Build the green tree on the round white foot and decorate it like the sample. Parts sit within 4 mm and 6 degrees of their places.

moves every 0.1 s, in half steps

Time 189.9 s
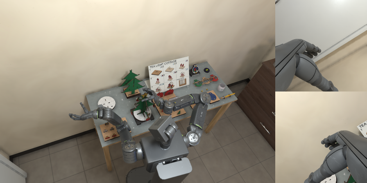C554 R528798462403520510509495599081t513490603i518589604m503590605r489590602l476588586e636805461 L418789423417487555556493583081t513510603i518411604m503410605r489410602l476412586e493863428

R501498497 L501498497
R501494497 L501494497
R501484497e500486500 L501484497e500486500
R501468497e500470500 L501468497e500470500
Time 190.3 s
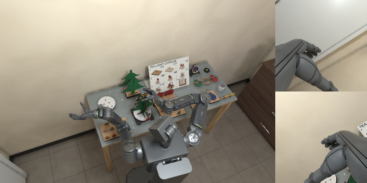C554 R528797462403520510509495599081t513490603i518589604m503590605r489590602l476588586e636805460 L418787423417487555556493583081t513510603i518411604m503410605r489410602l476412586e493863428

R501450497e500454500 L501450497e498452501
R501438497e500446500 L500438496e497440504
R501434497e500444500 L501434497e497438504
R501438497e500444500 L501440497e500442500
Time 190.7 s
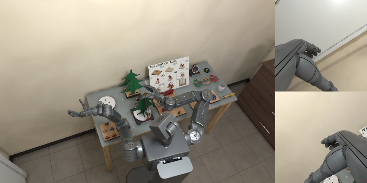C554 R528787462403520510509495599081t513490603i518589604m503590605r489590602l476588586e636796460 L418778423417487555556493583081t513510603i518411604m503410605r489410602l476412586e493854429

R501442497e500444500 L501442497e500444500
R501444497e500446500 L501442497e500446500
R501444497e500446500 L501444497e500446500
R501446497e500448500 L501444497e502448499
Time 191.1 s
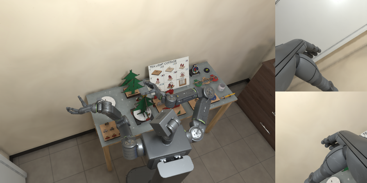C554 R528778462403520510509495599081t513490603i518589604m503590605r489590602l476588586e636787460 L418768423417487555556493583081t513510603i518411604m503410605r489410602l476412586e493844429

R501446497e500448500 L501446497e504448498
R501454497e499452503 L501454497e506456495
R501468497e499464503 L501468497e507470492
hold
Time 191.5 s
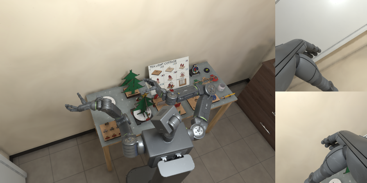C554 R528771462403520510509495599081t513490603i518589604m503590605r489590602l476588586e636779461 L418762423417487555556493583081t513510603i518411604m503410605r489410602l476412586e493837428

hold
hold
hold
hold
hold
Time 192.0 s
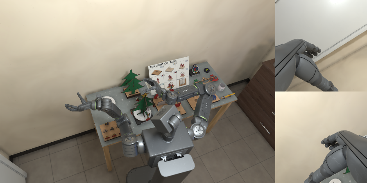C554 R528771462403520510510495599081t513490603i518589604m503590605r489590602l476588586e636778461 L418761423417487555556493583081t513510603i518411604m503410605r489410602l476412586e494836428

B500501497
B500505488
B501511475
B501517462
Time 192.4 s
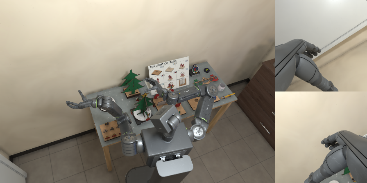C554 R531771464403520515515495599081t513490603i518589604m503590605r489590602l476588586e637778458 L419761430420487559560494580081t513510603i518411604m503410605r489410602l476412586e494836430

B502522451
B502526442
B503529434
B503531428
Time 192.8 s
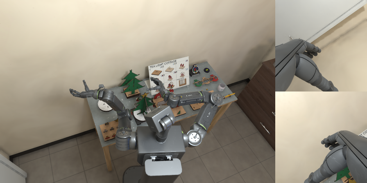C554 R538771466408520533532495595081t513490603i518589604m503590605r489590602l476588586e642778442 L422761453432487572573493568081t513510603i518411604m503410605r489410602l476412586e496836439

B504533425
R499498498 B504533424
B504532425
B503531429
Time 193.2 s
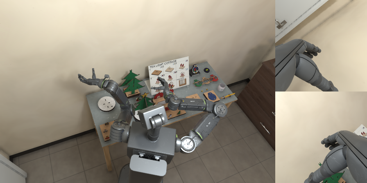C554 R548771468417520552553495585081t513490603i518589604m503590605r489590602l476588586e644778421 L432761481450487586587493549081t513510603i518411604m503410605r489410602l476412586e501836450

B503528436
B502524444
B502520454
B501515466
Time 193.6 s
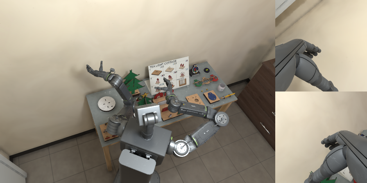C554 R555771467427520565565495576081t513490603i518589604m503590605r489590602l476588586e642778404 L443761499464487593593493535081t513510603i518411604m503410605r489410602l476412586e507836458

B501509479
B500504491
hold
hold
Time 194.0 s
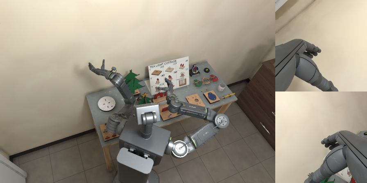C554 R556771467428520567567495574081t513490603i518589604m503590605r489590602l476588586e642778401 L445761501467487593594493533081t513510603i518411604m503410605r489410602l476412586e508836460

hold
hold
hold
hold
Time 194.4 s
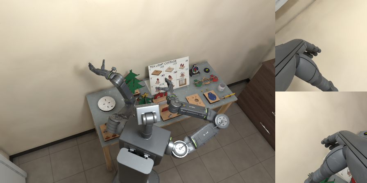C554 R556771467428520567567495574081t513490603i518589604m503590605r489590602l476588586e642778401 L445761501467487593594493533081t513510603i518411604m503410605r489410602l476412586e508836460

Li499500500m500506500r500501500
Li498500500m500528495r500517501l501507503
Li496500500m501547477r501544490l503531505
Li496500500m502542464r502553464l506551488
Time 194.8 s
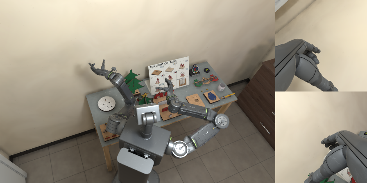C554 R556771467428520567567495574081t513490603i518589604m503590605r489590602l476588586e642778401 L445761501467487593594493533067t513510603i515411604m503450591r490444598l478434591e508836460

Lm503523467r502536457l505545464
Lr501512467l505521461
Lm500502493l501502477
Lm500500495l500500494
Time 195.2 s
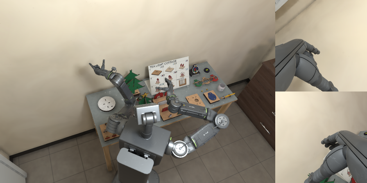C554 R556771467428520567567495574081t513490603i518589604m503590605r489590602l476588586e642778401 L445761501467487593594493533060t513511603i513412604m505464565r491467557l482467552e508836460

L497500499499502503500m500500497r500499498l500500498
L494502510497508512500r500500499e455526500
L489506523494516525500r500500499e422546496
L485512532492524533500r500500499
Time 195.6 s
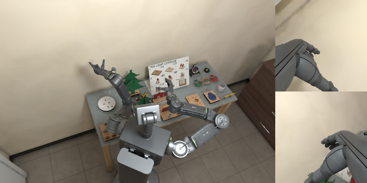C554 R556771467428520567567495574081t513490603i518589604m503590605r489590602l476588586e642778401 L445762504473487595596502528060t513511603i513412604m505464563r491467556l482467551e503839460

L482518536490526538500e391560478
L483522533489528541500e377562467
L485526532489528541500e375560459
L486532531489528541500
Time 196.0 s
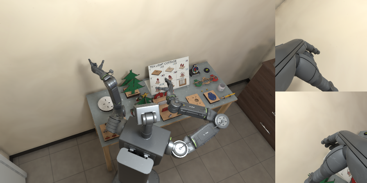C554 R556771467428520567567495574081t513490603i518589604m503590605r489590602l476588586e642778401 L443766510490489599596525512060t513511603i513412604m505464563r491467556l482467551e484849456

L486538531488528539500
L486538527489526537500e380538432
L485538523490522534500e294512398
L485538519491520531500e209452355
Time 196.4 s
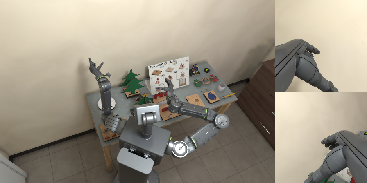C554 R556771467428520567567495574081t513490603i518589604m503590605r489590602l476588586e642778401 L441772515505494600589545498060t513511603i513412604m505464563r491467556l482467550e463856445

L488542521489522532500e199394340
L495544522490526534500e270374361
L504552527487528537500e360398395
L505560529485528538500e421432421
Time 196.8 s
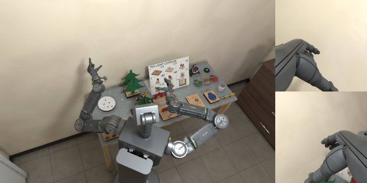C554 R555771467428520567567495574081t513490603i518589604m503590605r489590602l476588586e642778401 L439781519519503598578560483060t513511603i513412604m505464563r491467556l482467550e422841421

L502568528486528540500e448448434
L494574525486526540500e456450441
L491578522486526540500e461450452
L492580520485526538500e469452464
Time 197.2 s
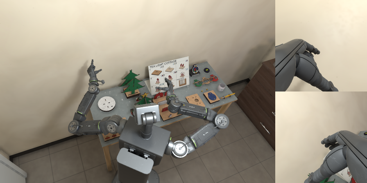C554 R556771467428520567567495574081t513490603i518589604m503590605r489590602l476588586e642778401 L439794524532516594559574468060t513511603i513412604m505464563r491467556l482467550e414832411

L494584519485528538500e478460477
L496586520486526540500e487474486
L498590519484526541500
L498594519484526541500
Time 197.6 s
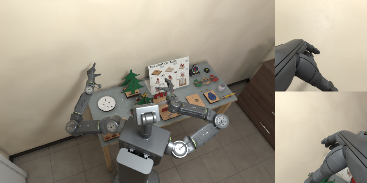C554 R556771467428520567567495574081t513490603i518589604m503590605r489590602l476588586e642778401 L439809527540531586535582454060t513511603i513412604m505464563r491467556l482467550e411828408

L497596517484526539500
L498598514484526539500
L500600513484526539500
L502600513484526539500
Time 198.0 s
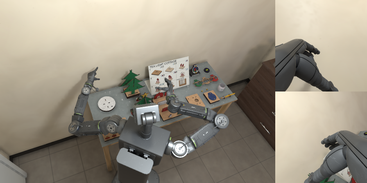C554 R556771467428520567567495574081t513490603i518589604m503590605r489590602l476588586e642778401 L438826530543548577509582444060t513511603i513412604m505464563r491467556l482467550e415833410

L503602510484526541500e514516529
L503602510484526541500
L504600509484526541500
L504600507484526539500
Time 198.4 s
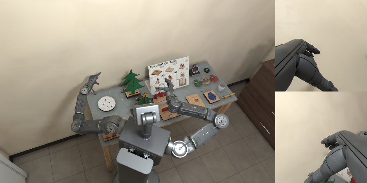C554 R556771467428520567567495574081t513490603i518589604m503590605r489590602l476588586e642778401 L439843532541563565482576438060t513511603i513412604m505464563r491467556l482467550e417836415

L507600505482524540500
L506602504482524540500
L508600503483524542500e505486542
L508598503484526541500e506486544
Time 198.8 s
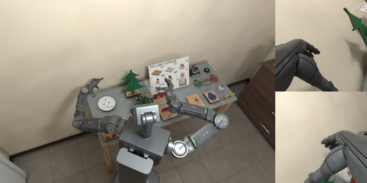C554 R556771467428520567567495574081t513490603i518589604m503590605r489590602l476588586e642778401 L439861533533578553457563435060t513511603i513412604m505464563r491467556l482467550e419836421

L509596500484526541500
L511594499483524542500
L512590497482524540500
L513586496482524540500
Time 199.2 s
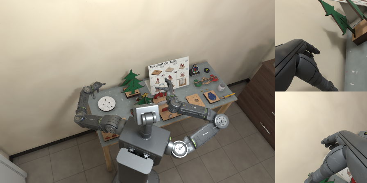C554 R556771467428520567567495574081t513490603i518589604m503590605r489590602l476588586e642778401 L440877533521588542436545438060t513511603i513412604m505464563r491467556l482467550e420834428

L513582494484524541500
L514578493484524541500
L515574490483524542500
L517568489483524542500
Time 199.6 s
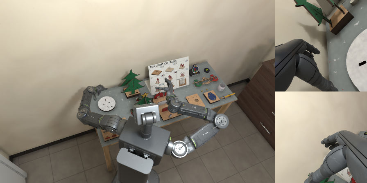C554 R556771467428520567567495574081t513490603i518589604m503590605r489590602l476588586e642778401 L442891531505595531420522445060t513511603i513412604m505464563r491467556l482467550e424834435

L519560489482522540500
L519550489485522538500
L513532491489516528500
hold
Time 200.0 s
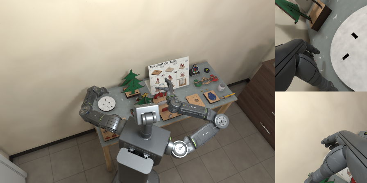C554 R556771467428520567567495574081t513490603i518589604m503590605r489590602l476588586e642778401 L444899530489597524411502454060t513511603i513412604m505464563r491467556l482467550e427834440

hold
hold
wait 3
L503498496
L504496494
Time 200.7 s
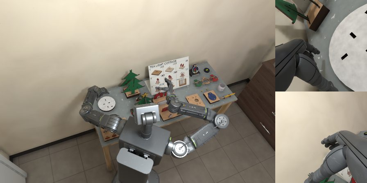C554 R556771467428520567567495574081t513490603i518589604m503590605r489590602l476588586e642778401 L444900530488597523411500454060t513511603i513412604m505464563r491467556l482467550e427834441

hold
hold
hold
hold
L496512491500496500500
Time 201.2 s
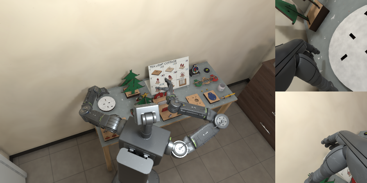C554 R556771467428520567567495574081t513490603i518589604m503590605r489590602l476588586e642778401 L444899529488597523411500454060t513511603i513412604m505464563r491467556l482467550e427834440

L489524487498494501500
L491532487
L495532489
L502524490
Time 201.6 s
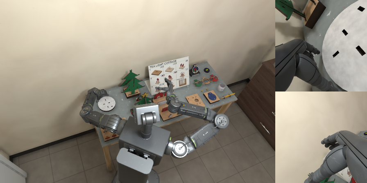C554 R556771467428520567567495574081t513490603i518589604m503590605r489590602l476588586e642778401 L443904528488597522412500452060t513511603i513412604m505464563r491467556l482467550e428835440

L506516490
L517508489501508502500
L529502490501516502500
L542500491500526500500e512500510
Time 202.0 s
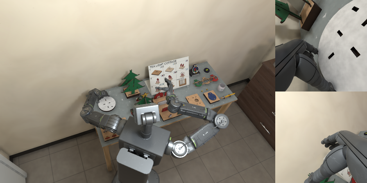C554 R556771467428520567567495574081t513490603i518589604m503590605r489590602l476588586e642778401 L446906526488597523410499457062t511512602i513412604m505464563r491467556l482467550e429837439

L552498488500530500500
L555498484500534500500
L556498482502536499500t502497501i500498499
L553498476500538500500t503497501
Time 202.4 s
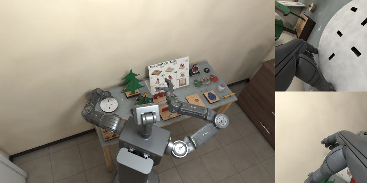C554 R556771467428520567567495574081t513490603i518589604m503590605r489590602l476588586e642778401 L454906524493597525403499475062t511512602i512413604m505464563r491467556l482467550e430837441

L550498471499538498500t503496501
L545498469500536500500
L541498466500536500500t503497501i501496499
L537498462500536500500t502498501
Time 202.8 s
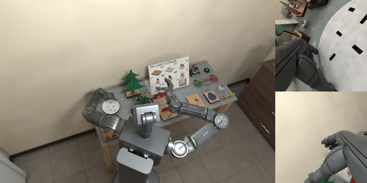C554 R556771467428520567567495574081t513490603i518589604m503590605r489590602l476588586e642778401 L462906520498597526400499496060t513510603i513412604m505464563r491467556l482467550e431838441

L535498458500536500500i501496499
L530498456500536500500
L526498454500536500500
L522500454500538500500
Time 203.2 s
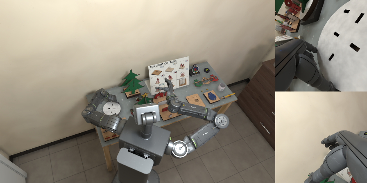C554 R556771467428520567567495574081t513490603i518589604m503590605r489590602l476588586e642778401 L467906513503597526401499516061t513510603i513408603m505464563r491467556l482467550e431838440

L517500454499538498500
L512500456499536498500i501502501
L507498459500532500500t501499500
L506496475500522500500
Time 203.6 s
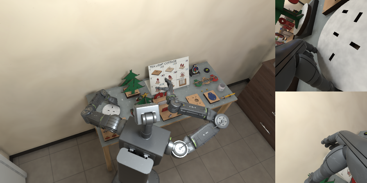C554 R556771467428520567567495574081t513490603i518589604m503590605r489590602l476588586e642778401 L469906506509597524406500535060t514509604i512409603m505464563r491467556l482467550e430838439

L506492490i502503501
L504480500t500500499
L504468503t499501500
L502452499t499502500i499500500
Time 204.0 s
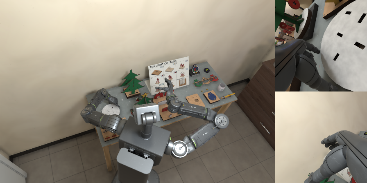C554 R556771467428520567567495574081t513490603i518589604m503590605r489590602l476588586e642778401 L470903506510597524408500538059t513510603i514412604m505464563r491467556l482467550e429837440

L500442496i499499500
L499452494
hold
hold
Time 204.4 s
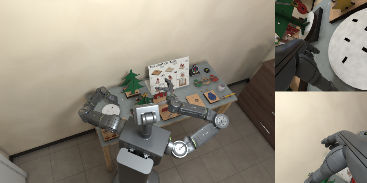C554 R556771467428520567567495574081t513490603i518589604m503590605r489590602l476588586e642778401 L469896506510597524408500538061t513511603i513411604m505464563r491467556l482467550e426833439

hold
hold
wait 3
Lm500500503r500500501
Li502500500m499497517r500501511l500501503
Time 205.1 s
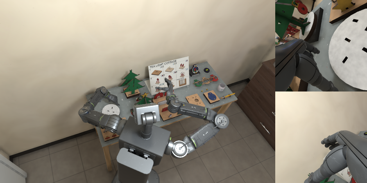C554 R556771467428520567567495574081t513490603i518589604m503590605r489590602l476588586e642778401 L469896506510597524408500538061t513511603i513411604m505464565r492467556l482467551e426833439

Li504500500m498479535r499491533l501500521
Li504499500m498459536r498461544l498480538
Lm499452523r498446533l493451532
Lm500472508r499454512l493448513
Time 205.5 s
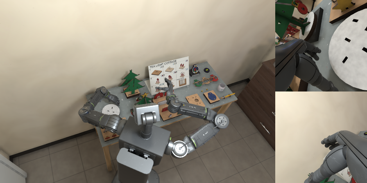C554 R556771467428520567567495574081t513490603i518589604m503590605r489590602l476588586e642778401 L469896506510597524408500538081t513511603i517411604m503420606r489425604l478436592e426833439

Lm500485500r500480500l497468498
Lm500493500r500492498l500488496
L501498497500498500500t499498501i500503501m500502500r500501499l501510503
L498496496495488494500t499492501i500508501m500511500r500507500
